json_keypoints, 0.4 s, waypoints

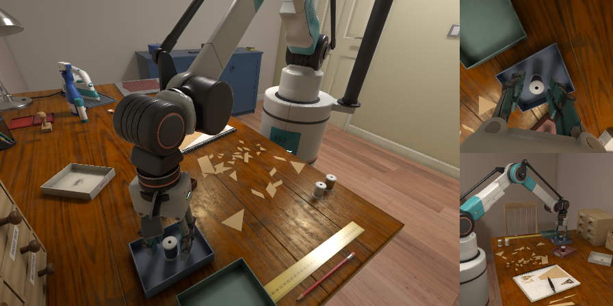R 790 -59 41, 0 0 -100, 35 -94 0, 52. Camera 990 154 425, -76 -36 -53, -45 89 5
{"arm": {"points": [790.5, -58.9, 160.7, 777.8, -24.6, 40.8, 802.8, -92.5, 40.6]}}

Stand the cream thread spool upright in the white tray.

{"arm": {"points": [790.1, -58.7, 168.0, 777.6, -24.7, 48.1, 802.4, -91.9, 47.8]}}
